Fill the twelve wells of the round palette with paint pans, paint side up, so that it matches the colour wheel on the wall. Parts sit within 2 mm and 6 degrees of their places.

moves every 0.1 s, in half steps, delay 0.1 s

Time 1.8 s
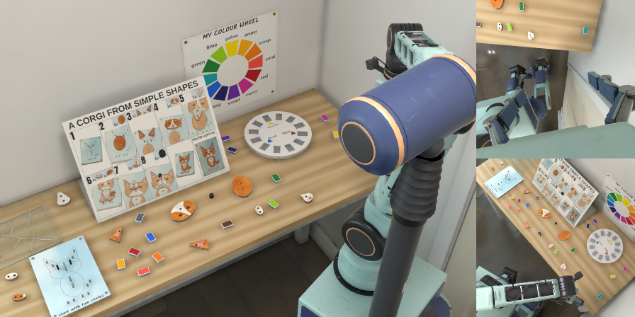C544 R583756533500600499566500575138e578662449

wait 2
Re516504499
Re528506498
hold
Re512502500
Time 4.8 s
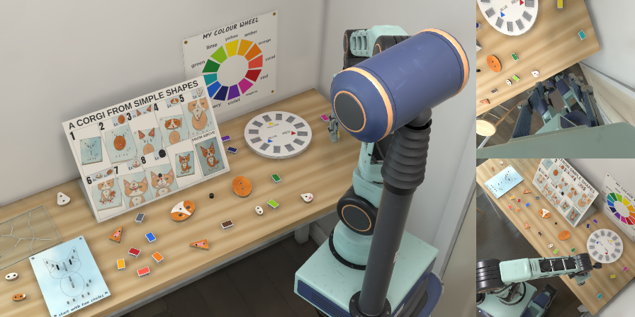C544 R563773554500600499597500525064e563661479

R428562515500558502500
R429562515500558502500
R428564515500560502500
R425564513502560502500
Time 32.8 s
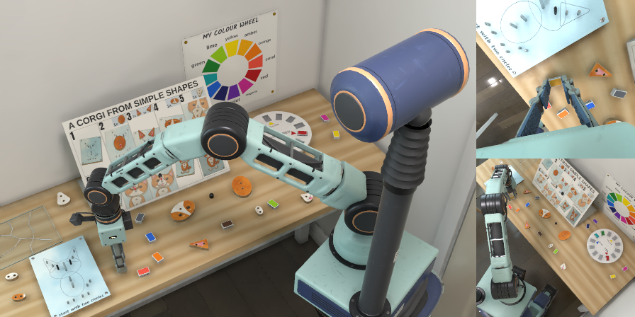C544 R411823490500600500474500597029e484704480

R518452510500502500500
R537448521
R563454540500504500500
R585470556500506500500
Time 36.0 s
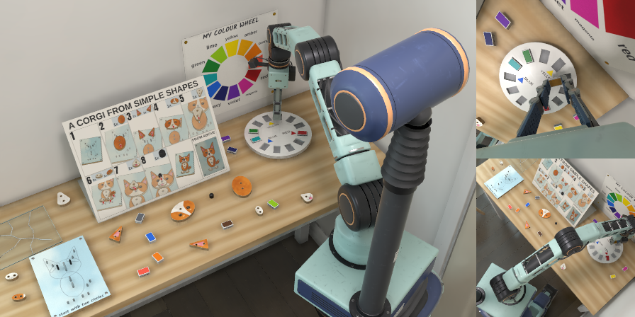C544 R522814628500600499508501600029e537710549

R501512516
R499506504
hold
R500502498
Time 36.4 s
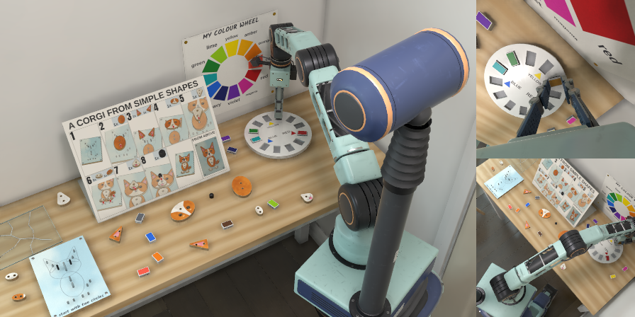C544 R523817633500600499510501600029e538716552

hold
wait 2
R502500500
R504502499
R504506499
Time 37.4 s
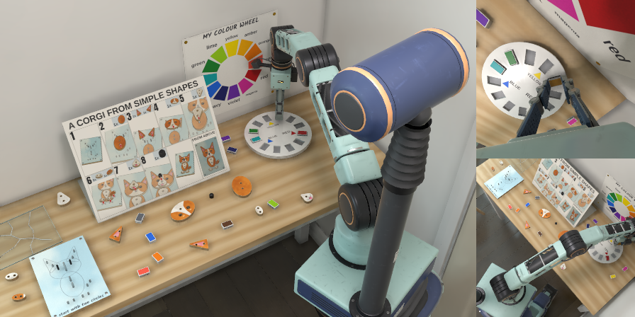C544 R523819632500600499510501600029e538716552

R500504500
hold
hold
R500502500500500500510
R500500500500500500508
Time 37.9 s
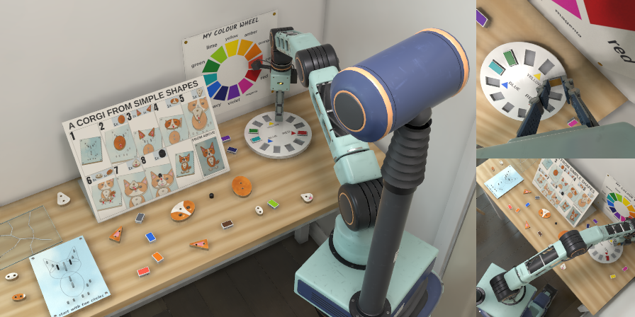C544 R523820632500600499510501600029e538716552

hold
hold
R500494500
R500482500
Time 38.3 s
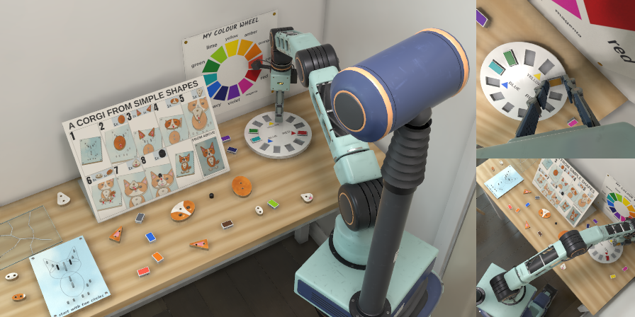C544 R523820632500600499510501600037e538716552

R494468491500496502500
R487460476501488504500
R469460457501480506517
R447470441500476508500
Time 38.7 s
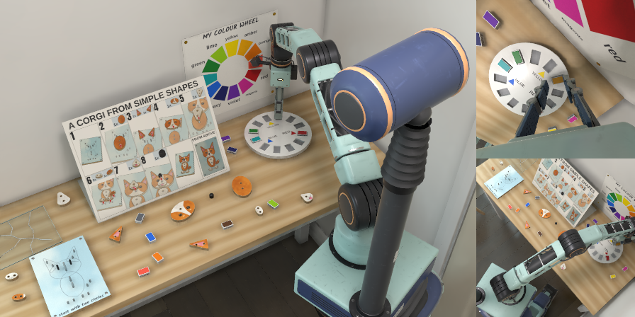C544 R522814630498600500506500600037e538711549

R425482436500472510500
R409492443499470513500
R401500455496470511500
R401506465496472511500e469512496
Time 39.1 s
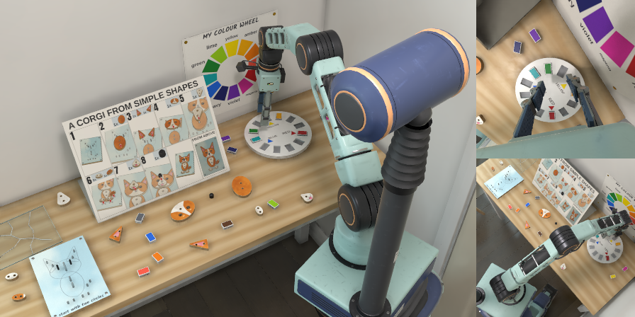C544 R507809617491600499485499599054e536700543

R406510470498472509500e470520502
R417516474498474509500e475526507
R435518483497480507500
R459518488498486502500
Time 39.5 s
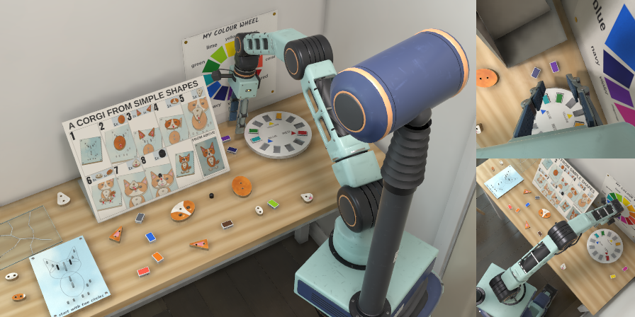C544 R486812611485599495465500594054e530704543

R478512494500492502500
R493508497
hold
R500502500500500500500
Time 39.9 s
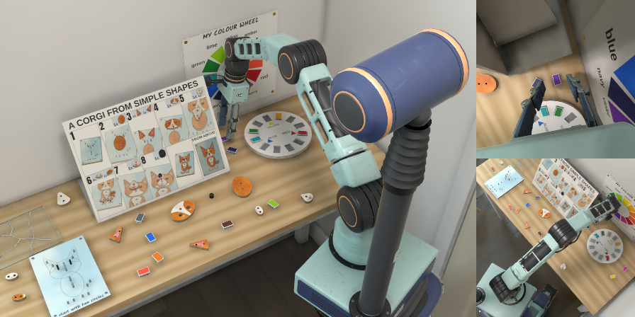C544 R481814609484598493458500591054e528707543

R500500502
hold
hold
hold
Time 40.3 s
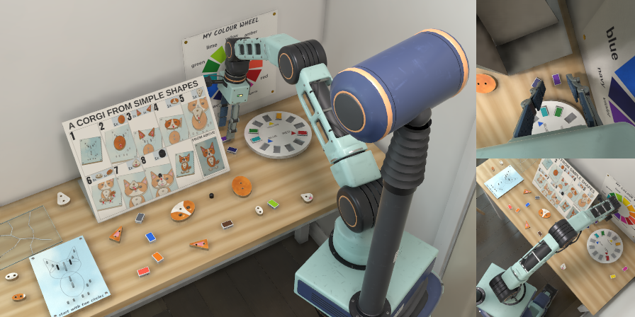C544 R481815609484598493458500591054e528707544

R500514500500500500477
R500526502
R501534504
R500530502
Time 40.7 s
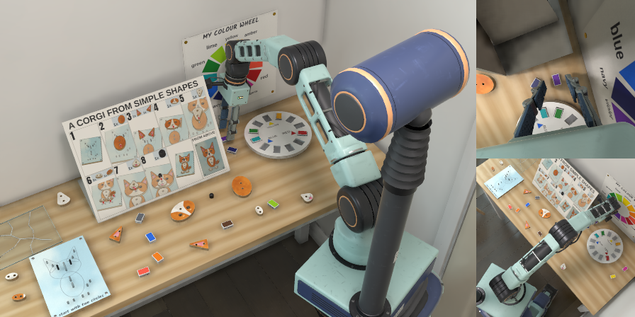C544 R481818610484598493458500591044e528709544

R500522500
R500512500500500500482
hold
hold
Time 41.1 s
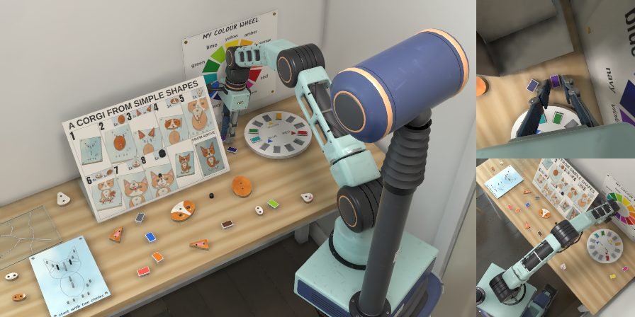C544 R481822610484598493458500591025e527712546

hold
R500484500
R502466500500502500500
R509452496500514500500
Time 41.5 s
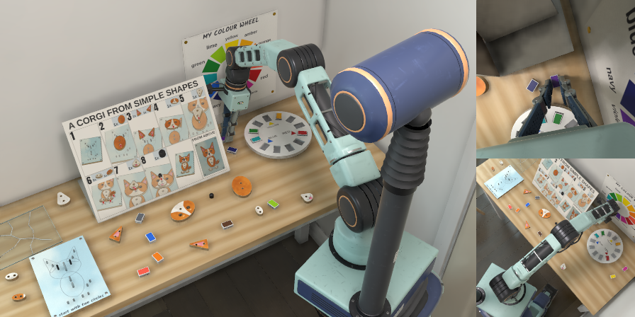C544 R481822610484598493458500591018e527711545

R523448493500528500500
R540456488500540500500
R556470482498550500500
R561486479498552498500
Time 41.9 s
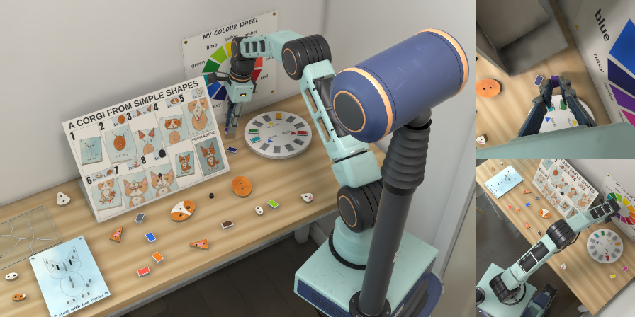C544 R484812609483598496472499596018e530701540

R561496481498552498500
R561500481500554498500
R563500481500552500500
R563500481500554500500
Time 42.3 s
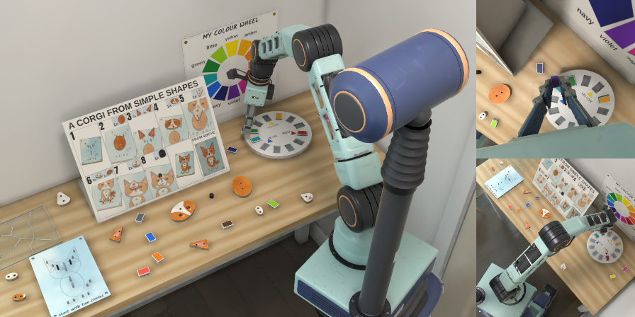C544 R499810604483598503516500599018e535690533

R563500481498554498500
R563500479498554498500
R561500479500552500500
R561504481500552500500
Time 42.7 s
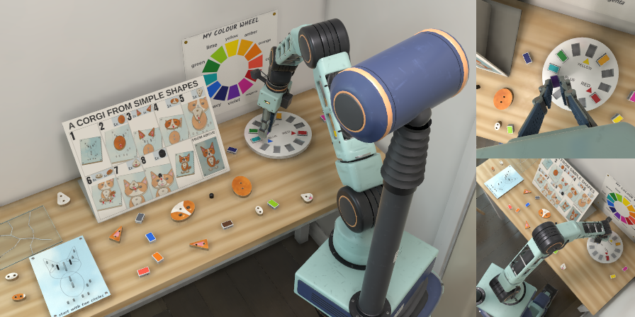C544 R513809599485598509554500584018e537684527

R561510481498554498500
R552516483498550498500
R542520487500544498500
R531522492500532500500
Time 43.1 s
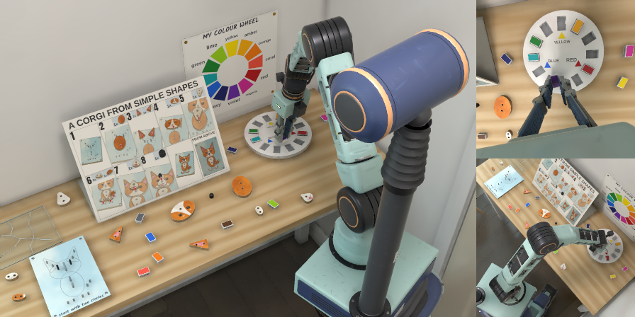C544 R525811595490598514582500557018e538680523

R517520494500520500500
R510514498
R502508498
R500504500500500500500
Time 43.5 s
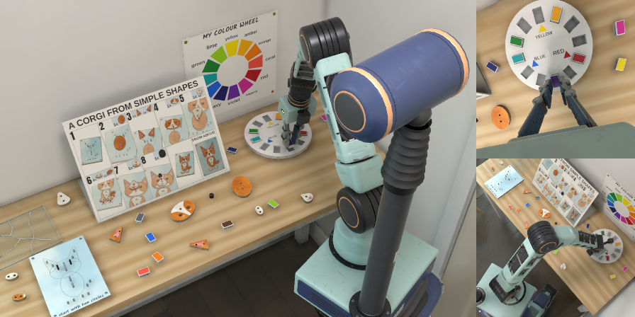C544 R530815594493598516591500542018e537681523

hold
hold
hold
R500502500
R500506500
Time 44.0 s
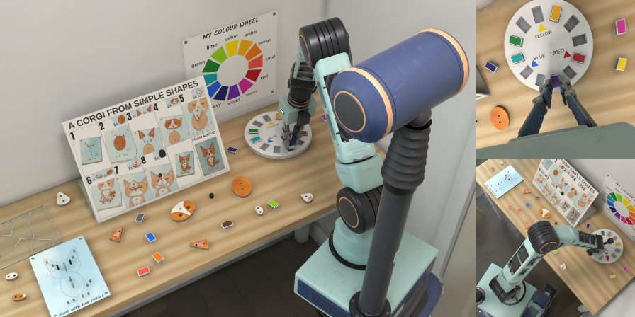C544 R530816594493598516591500542018e536681524

R500510500
R500512500
R500512498
R500510498
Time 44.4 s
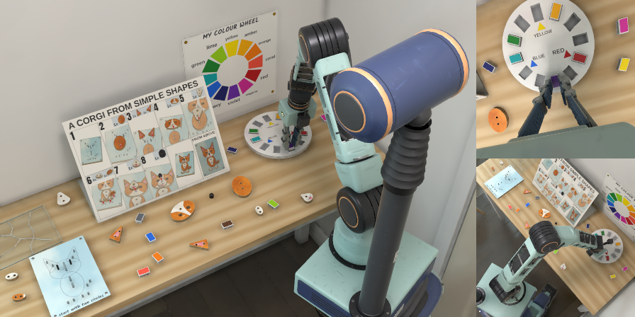C544 R530818594493598516591500542018e536682525

R500508500
hold
hold
hold
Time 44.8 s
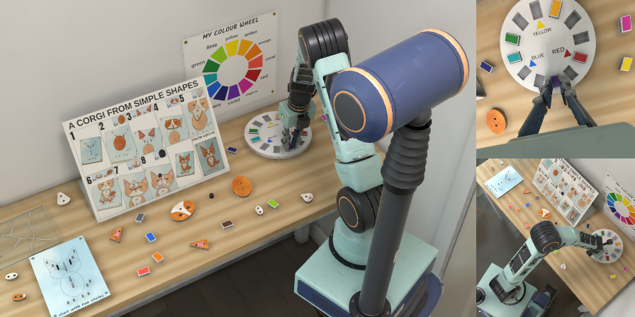C544 R530819594493599516591500542018e536683526

R500500500500500500510
R500500500500500500506
hold
hold
R500494500
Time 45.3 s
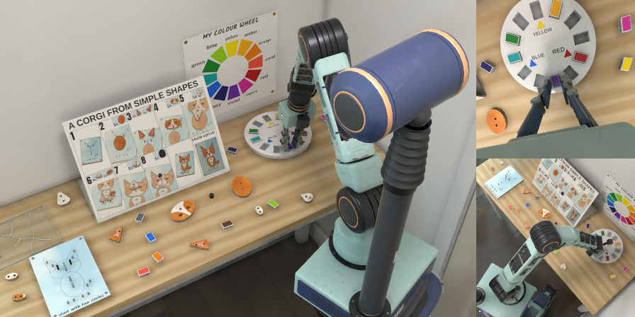C544 R530819594493599516591500542024e536683526

R500482500
R498470490500508500500
R493462475500522500500
R486464452500536500530
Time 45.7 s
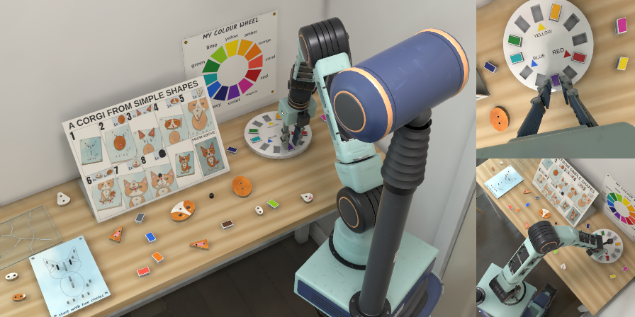C544 R530817594493598516591500541024e536681523

R479474427498548498500e459474429
R473484410494554499500e452478426
R470494404490556500500
R474500403490556500500
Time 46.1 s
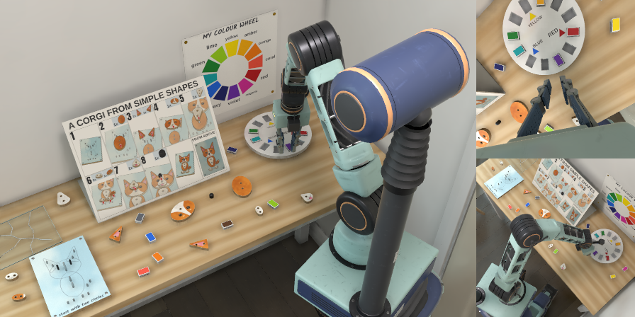C544 R525810579499599516600500508024e529675508

R474502401490558500500
R474504401490558502500
R475506407489556504500
R476510415489554504500
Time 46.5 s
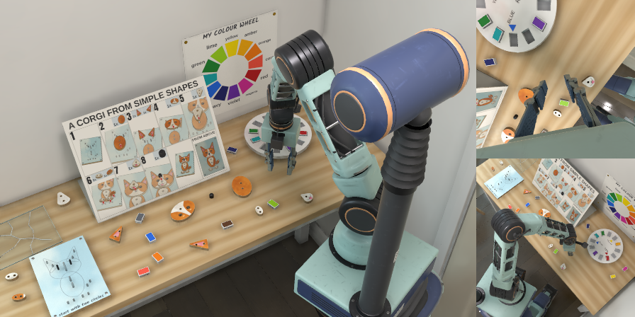C544 R519810558503600509594500466051e523672495

R480516422491550504500
R486518440493542504500
R490516463493528504500
R494514483495514503500
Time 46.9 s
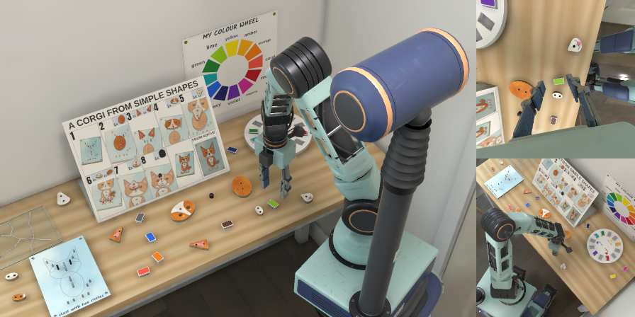C544 R514812541502600503575500434054e521671488

R498510492
hold
R500500502500500502500
hold
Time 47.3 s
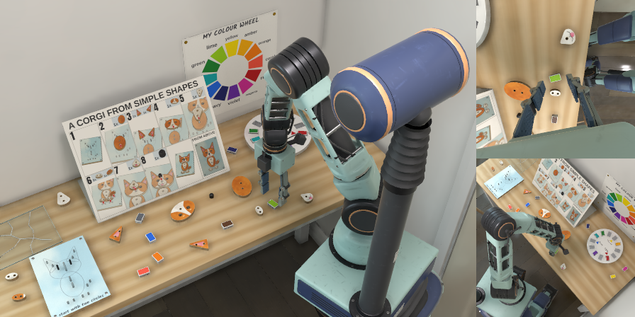C544 R514815539501600500571500429054e520672489

hold
hold
R498514500500500500488
R498528500
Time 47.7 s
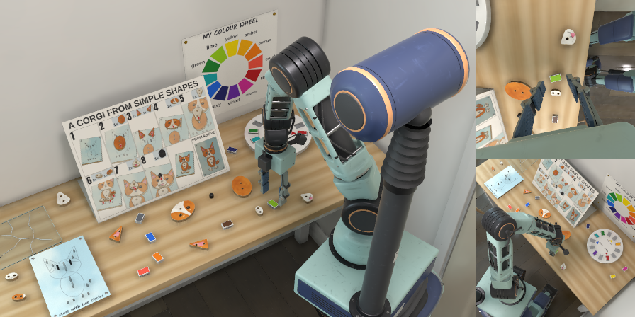C544 R514815539500600500571500429054e521672489

R500532500
R500530500
R500522500
R500510500500500500482
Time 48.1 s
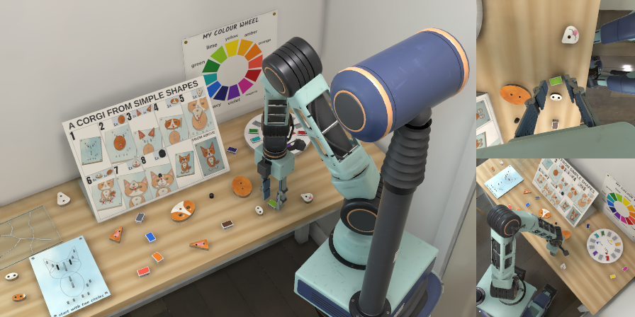C544 R514821539500600500571500429042e517675494

R500502500
hold
hold
hold
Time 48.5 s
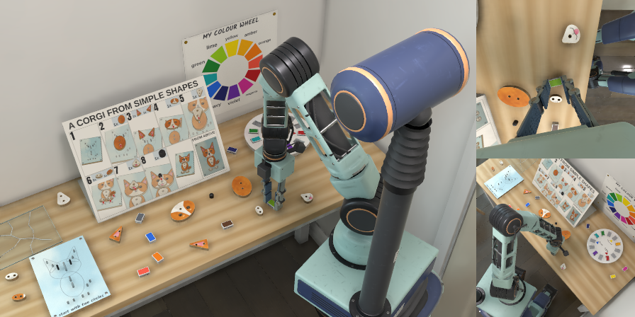C544 R513822539500600500571500429029e516676495

R500484500
R501466504
R498454519500498500500
R494452542498496498500
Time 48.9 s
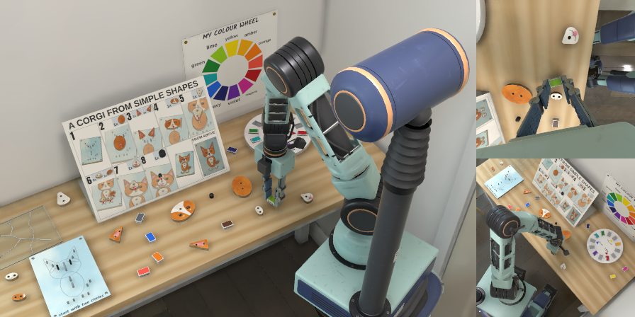C544 R514817540500600500571501429029e518674492

R489460578498496498500
R487474607500494498500
R488488621500494500500e465542558
R487496625500494502500e465550568
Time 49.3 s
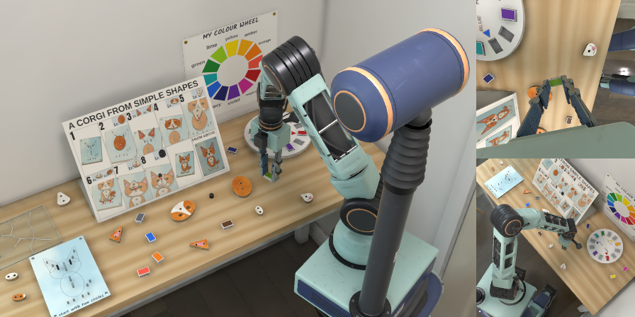C544 R511810558501600499574499432029e517676496

R487500625502494502500e475552575
R485500628502494502500
R485502624502494502500
R485502626502494502500
